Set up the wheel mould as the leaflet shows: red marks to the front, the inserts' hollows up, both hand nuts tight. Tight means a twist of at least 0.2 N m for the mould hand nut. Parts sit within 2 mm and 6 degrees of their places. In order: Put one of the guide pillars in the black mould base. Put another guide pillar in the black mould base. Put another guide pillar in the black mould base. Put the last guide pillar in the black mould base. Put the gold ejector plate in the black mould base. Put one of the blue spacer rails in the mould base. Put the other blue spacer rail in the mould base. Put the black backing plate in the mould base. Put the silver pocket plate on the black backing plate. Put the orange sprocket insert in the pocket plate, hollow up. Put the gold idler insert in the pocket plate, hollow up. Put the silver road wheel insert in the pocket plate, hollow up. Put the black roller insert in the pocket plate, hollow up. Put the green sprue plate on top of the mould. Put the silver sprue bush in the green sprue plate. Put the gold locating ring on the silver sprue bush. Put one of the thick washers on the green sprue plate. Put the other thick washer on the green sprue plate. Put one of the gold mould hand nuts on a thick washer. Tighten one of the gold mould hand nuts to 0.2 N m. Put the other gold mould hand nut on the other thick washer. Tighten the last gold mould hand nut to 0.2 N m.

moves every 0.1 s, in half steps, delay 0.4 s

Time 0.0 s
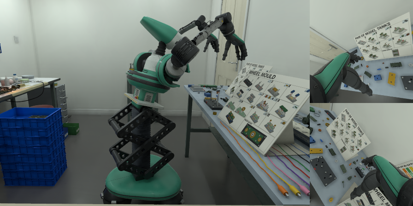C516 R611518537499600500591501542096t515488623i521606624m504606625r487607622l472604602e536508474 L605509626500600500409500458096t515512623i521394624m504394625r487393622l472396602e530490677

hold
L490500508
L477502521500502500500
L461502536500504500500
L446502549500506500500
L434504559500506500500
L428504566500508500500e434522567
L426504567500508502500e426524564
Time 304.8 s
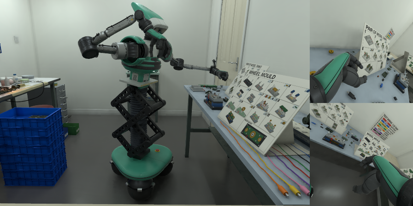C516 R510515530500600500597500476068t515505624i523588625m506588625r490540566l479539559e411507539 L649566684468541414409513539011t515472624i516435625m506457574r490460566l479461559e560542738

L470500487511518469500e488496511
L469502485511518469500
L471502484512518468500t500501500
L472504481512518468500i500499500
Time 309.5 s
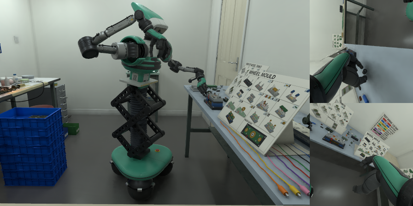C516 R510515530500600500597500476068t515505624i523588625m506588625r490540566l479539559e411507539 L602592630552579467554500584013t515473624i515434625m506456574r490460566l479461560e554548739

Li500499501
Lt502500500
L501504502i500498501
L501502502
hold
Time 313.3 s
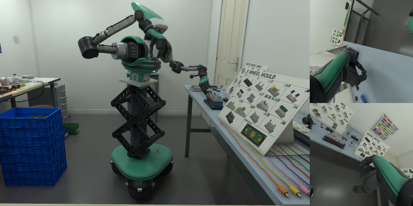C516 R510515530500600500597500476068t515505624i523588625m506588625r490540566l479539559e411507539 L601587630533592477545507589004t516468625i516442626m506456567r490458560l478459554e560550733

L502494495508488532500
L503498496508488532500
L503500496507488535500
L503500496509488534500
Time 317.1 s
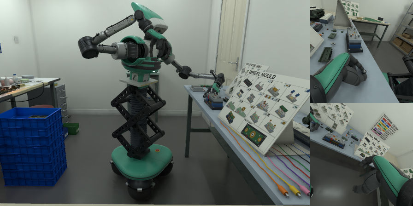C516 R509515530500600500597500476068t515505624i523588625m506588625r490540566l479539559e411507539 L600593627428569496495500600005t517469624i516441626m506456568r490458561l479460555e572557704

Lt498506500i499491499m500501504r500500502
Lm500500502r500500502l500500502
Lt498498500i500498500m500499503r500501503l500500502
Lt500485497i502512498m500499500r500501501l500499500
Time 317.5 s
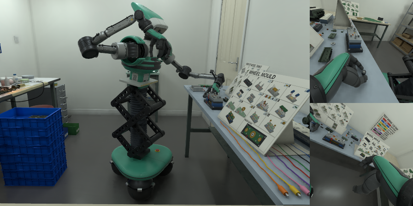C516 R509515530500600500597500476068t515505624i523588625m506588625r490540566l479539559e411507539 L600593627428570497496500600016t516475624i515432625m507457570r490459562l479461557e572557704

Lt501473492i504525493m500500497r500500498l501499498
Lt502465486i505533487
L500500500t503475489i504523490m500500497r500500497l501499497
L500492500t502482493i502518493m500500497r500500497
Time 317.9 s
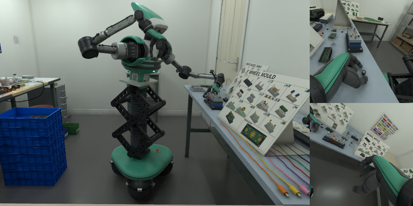C516 R509515530500600500597500476068t515505624i523588625m506588625r490540566l479539559e411507539 L600593627428569497495500600015t516474624i515430624m507457573r490459565l478461559e572557704

L498474501t501496499i501506499m500500497l500500498
L500456500499498498500t499517505i498486505m500500502r500502503l500501504
L501442502501496497500i498487504
L499430503502492492500r500501503l500501504e505478534
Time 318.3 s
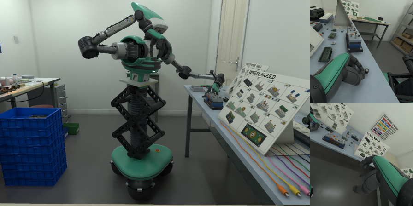C516 R510515530500600500597500476068t515505624i523588625m506588625r490540566l479539559e411507539 L600593627428569497495500600000t516456619i517447621m507457569r490459561l479460556e572557704

L498418505502484483500m500500502r500500502
L497414506503480480500m499500502r500499501
L496420505503480480500m499500502r500499501
L497436504502484483500m500500502r500499501
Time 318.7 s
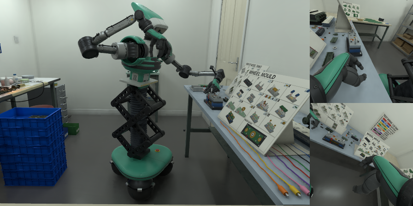C516 R510515530500600500597500476068t515505624i523588625m506588625r490540566l479539559e411507539 L600581627431572495492500600011t515471624i515435625m507457571r490461564l479461559e572554709

L499452503502488487500m500500502
L501468502502492495500
L500486500
L500498500500500500500
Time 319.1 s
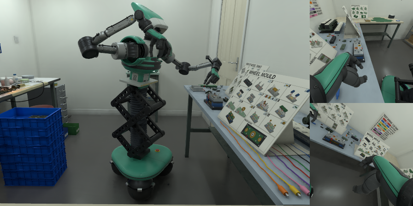C516 R509515530500600500597500476068t515505624i523588625m506588625r490540566l479539559e411507539 L600565628444582487478500598013t515473624i515433625m506457573r490460566l479461560e572548719

hold
hold
Lt500501500i500498500
Lt500508501i500490502m500498507
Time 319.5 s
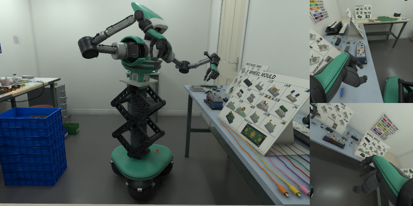C516 R510515530500600500597500476068t515505624i523588625m506588625r490540566l479539559e411507539 L600561628447583486475500597013t515473624i515433625m506457574r490460566l479461560e572547720

Lt499521502i501480502m499489531
Lt500530500i505471500m497460547
Lt500529498i505472498m500442541
Lt501520496i506482497m501456520
Li505491498m502475502
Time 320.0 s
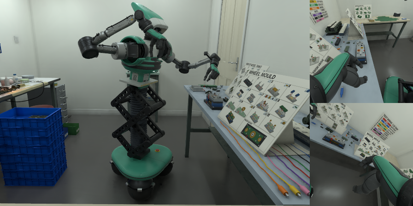C516 R510515530500600500597500476068t515505624i523588625m506588625r490540566l479539559e411507539 L600561628446583486475500597027t515481626i515423627m506456585r490460566l479461560e572547720

Lt500504499m501489500
Lm501492500
Lt500492501i500506501m500504500
L498502501502496495500t500485501i500512501m500511499
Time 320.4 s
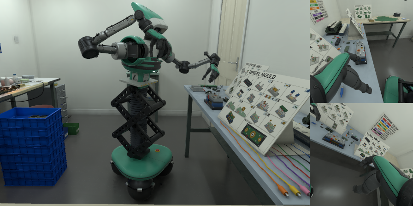C516 R510515530500600500597500476068t515505624i523588625m506588625r490540566l479539559e411507539 L600561628446583486475500597096t516510623i522395624m506402626r490460566l479461560e572547720

L499508503502492492500t500485501i500515501m500511500
L499516503504486486500t500487500i500512500m500512500
L497520504507482483500t500487500i500512500m500513500
L497524504507480480500t500487500i500512500m500512500
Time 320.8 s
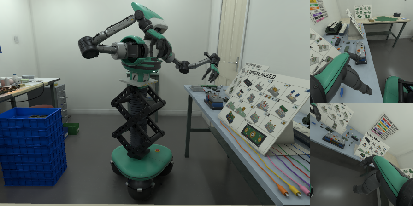C516 R510515530500600500597500476068t515505624i523588625m506588625r490540566l479539559e411507539 L600561628448584486474500597088t515504624i524401625m506401625r490460566l479461560e572547721

L497528504509478479500t500487500i500512500m500512500
L497530504511478478500t500490500i500512500m500512500
L496528502513476477500t500491500i500512500m500512500
L496528502513476477500t500499500i500501500m500504500
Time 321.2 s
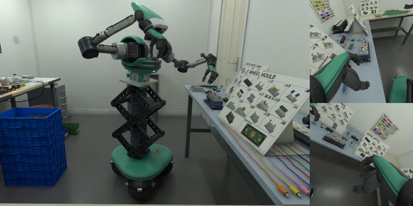C516 R510515530500600500597500476068t515505624i523588625m506588625r490540566l479539559e411507539 L600566628460590484463500593056t515488624i524417625m506416625r490460566l479461560e569545727

L496530502514478479500t500493499i500504499m500503499r500500499l500500499
L496530502515478481500t500501500i500502500m500502500r499500500l501500500
L496528502515478481500t500497500i500505500m500504500r500500501
L498526501514480483500i500501500m500501500r500500501
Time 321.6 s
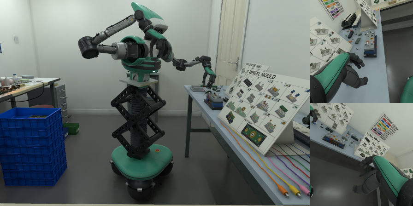C516 R510515530500600500597500476068t515505624i523588625m506588625r490540566l479539559e411507539 L600572629478597487447500585032t515477624i524430626m506429625r490460566l479461560e566543732

L497522499513482486500t501485496i499506498m500506498r500500499l500500499
L497516499512486489500t500499500i500501500m500501500r500500499l499500500
L498512501509490491500t500496499i500502500m500502500l500500499
Lt501489497i499506499m500506498r500499498l500499498
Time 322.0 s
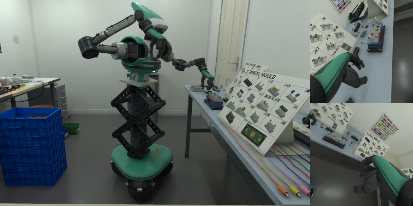C516 R510515530500600500597500476068t515505624i523588625m506588625r490540566l479539559e411507539 L600579630493600494434500575027t515475624i524433625m506432625r490460566l479461560e565545732

Lt500500501i500500501m500501500r500500501l501500500
L500500500t499506502i500497501m500498501r500500501
Li501495501
Ll500500501
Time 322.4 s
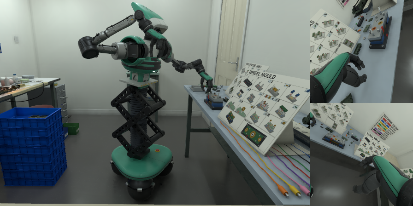C516 R510515530500600500597500476068t515505624i523588625m506588625r490540566l479539559e411507539 L600581630500600500428500570016t516467623i523436625m506436624r490460565l479461558e565547729

Lt500502500
hold
hold
hold
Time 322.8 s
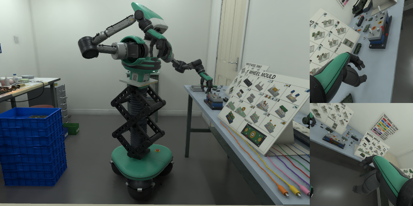C516 R510515530500600500597500476068t515505624i523588625m506588625r490540566l479539559e411507539 L600582630500600500428500570024t515473624i524434625m506434625r490460566l479461560e565547729

R517510507t500502500i500498500m500498500 L498484513
R534520513500502500500t500507500i500493500m500492500 L495466525
R553532519500504500500t500512500i500488500m500488500 L496448539
R568540525500506500500t500511500i500488500m500488500 L495436550
R579546528500506500500t500511500i500488500m500488500 L495424557
R582548531499506498500t500510500i500489500m500489500 L494420560500498500500
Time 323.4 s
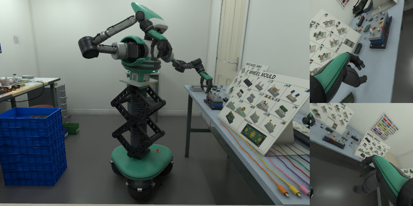C516 R513517531500600500597500475064t515507624i523586625m506586625r490540566l479539559e413506537 L600578632500600500428500570024t515473624i524434625m506434625r490460566l479461560e565544732

R571542526t500509500i500495500m500496500 L494432551500500500500
R553532519499504498500t500503500i500496500m500496500 L492446536e466328534
R547528516t500504500 L493452529e458344518
R551530515499504498500t500507498i500495499m500496499r500500499 L496448534e442372511
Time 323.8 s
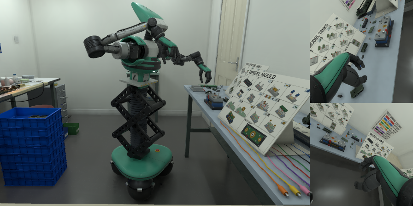C516 R529527537500600500596500471035t515521625i523570626m506570625r490540566l479539559e427506528 L599563644501600500428501569024t515473624i524434625m506434625r490460566l479461560e562525744

R567540518500506500500t500502500i500499500m500499500r500500501 L495434550e419402514
R582548522500506500500r500500501 L494420560e404430520
R589552518499506498500t500498501r500500501 L491414564
R591552512499506498500 L489416565
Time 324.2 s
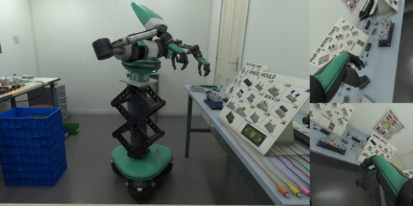C516 R541534540500600500595500469024t515527624i523566625m506566625r490540566l479539559e439509522 L597552652500600500429500570024t515473624i524434625m506434625r490460566l479461560e553492749

R591554508499508498500m500501500r500500499e590526499 L490416565
R592554502499508498500e587522505 L492420561
R593552495499506498500 L491428555
R591552492499506498500 L492438548500502500500
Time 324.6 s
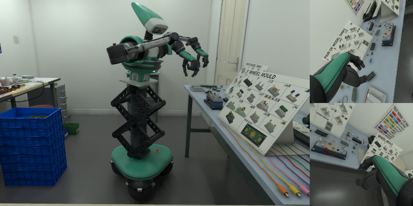C516 R559545544500600501594501465024t515527625i523566626m506566625r490540567l479539559e460516518 L596535665500600500428500569024t515473624i524434625m506434625r490460566l479461560e532481753

R591552487499506498500 L494454535
R590552481499508498500 L497470524
R591554476499508498500 L499486512
R590552474499506498500 L502494504501500502500
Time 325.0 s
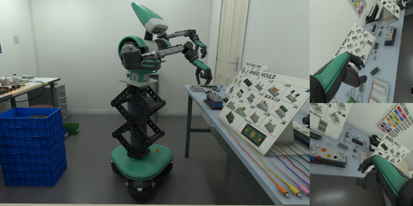C516 R579557543499600501592501460024t515527625i523566626m506567625r490540566l479539559e478521520 L595519677501600499428501569024t515473624i524434625m506434625r490460566l479461560e520484756

R590550474499506498500e568512538 L500500500
R586550474499506498500e568508543
R580544475498506496500e563508545
R567538477498506496500
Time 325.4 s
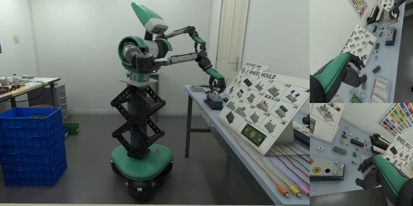C516 R598569539499600501590501456024t515527625i523566626m506567625r490540566l479539559e494526526 L594515680500600500428501570024t515473624i524434625m506434625r490460566l479461560e519485756

R552526483
R535516488
R516506491
R504500495499502498500
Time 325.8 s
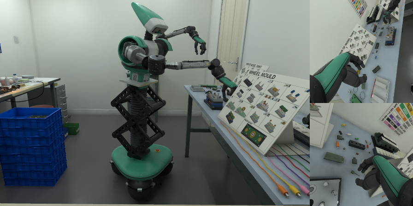C516 R615579534499600501588501452024t515527625i523566626m506567625r490540566l479539559e509528536 L594515680500600500428500570024t515473624i524434625m506434625r490460566l479461560e519484756

R499498498
hold
hold
hold
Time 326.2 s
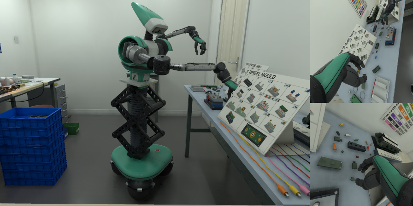C516 R620581533500600500587500451024t515527625i523566626m506567625r490540566l479539559e513528540 L594515680500600500428500570024t515473624i524434625m506434625r490460566l479461560e519484756

hold
E496504
E477524
E448554
E420583
E406598
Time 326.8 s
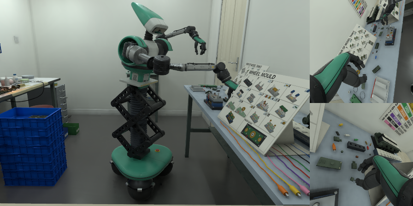C516 R620581533500600500587500451024t515527625i523566626m506567625r490540566l479539559e513528540 L594515680500600500428500570024t515473624i524434625m506434625r490460566l479461560e519484756

E412592
E437565
hold
hold
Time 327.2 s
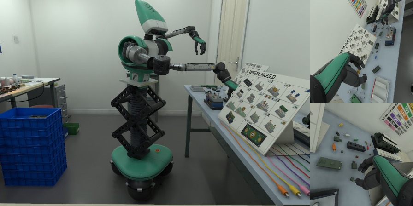C516 R620581533500600500587500451024t515527625i523566626m506567625r490540566l479539559e513528540 L594515680500600500428500570024t515473624i524434625m506434625r490460566l479461560e519484756

hold
hold
hold
hold
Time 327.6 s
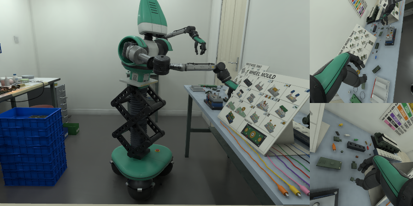C516 R620581532500600500587500451024t515527625i523566626m506567625r490540566l479539559e513528540 L594515680500600500428500570024t515473624i524434625m506434625r490460566l479461560e519484756

R500480500
R496460502
R477446506500498500500
R452446512500496500500
R429446518500494500500
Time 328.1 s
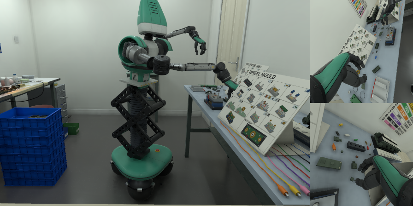C516 R620580533500600500587500451024t515527625i523566626m506567625r490540566l479539559e513528539 L594515680500600500428500570024t515473624i524434625m506434625r490460566l479461560e519484756

R411450523500494500500e428484446
R402454527501494503500
R402456527501492503500
R402454527501492503500
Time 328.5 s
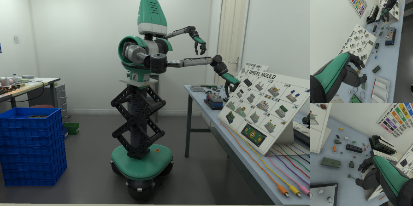C516 R611568535501600500588499453024t515527625i523566626m506567625r490540566l479539559e504525532 L594515680500600500428500570024t515473624i524434625m506434625r490460566l479461560e519484756

R401454524501494503500
R402452520501494503500
R401452512502492504500e420472479
R400450507503492502500
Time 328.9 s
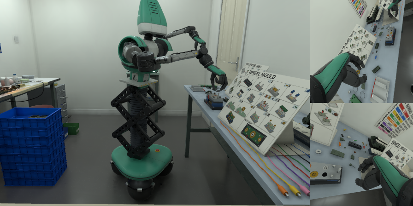C516 R590558541501600499590499457024t515527625i523566626m506567625r490540566l479539559e487522522 L594515680500600500428500570024t515473624i524434625m506434625r490460566l479461560e519485756

R401450502502492501500
R402452496501492503500
R402450489501494503500
R404448483501494503500
